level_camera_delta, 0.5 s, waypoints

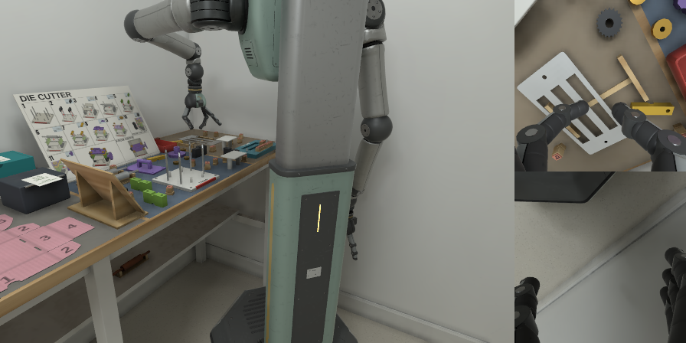R 390 774 1201, 5 100 2, -42 0 91, 126, tips 0 -75 145, 23 74 147, 0 74 147, -23 74 147. L -267 298 1417, -2 100 4, -93 0 -36, 23, tips 0 21 144, 23 -102 129, 0 -20 146, -23 -102 129. Base. Camera 1207, 1 34 94, 100 -2 0

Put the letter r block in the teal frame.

R500500500t500500500i500500500m500500500r500500500 L318514524489437505500t500500500i500500500m500500500r500500500 B500500500
